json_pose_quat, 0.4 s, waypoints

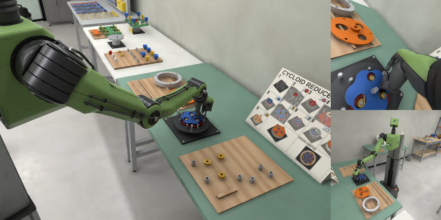R 709 -114 888, -1 0 -100, 100 10 -1, 8, tips 18 30 106, 18 61 108, 6 44 66, -10 42 58. Base. Camera -106 -664 1570, 59 58 -56, 71 -71 2
{"arm": {"position": [0.709, -0.114, 0.888], "rotation": [0.002, -0.672, -0.741, 0.004], "gripper": 0.008, "thumb": [0.018, 0.030, 0.106], "index": [0.018, 0.061, 0.108], "middle": [0.006, 0.044, 0.066], "ring": [-0.010, 0.042, 0.058]}, "base": [0.000, 0.000, 0.000]}

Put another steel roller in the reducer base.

{"arm": {"position": [0.709, -0.114, 0.889], "rotation": [0.003, -0.668, -0.744, 0.003], "gripper": 0.010, "thumb": [0.018, 0.028, 0.106], "index": [0.017, 0.065, 0.107], "middle": [0.006, 0.044, 0.072], "ring": [-0.010, 0.040, 0.064]}}
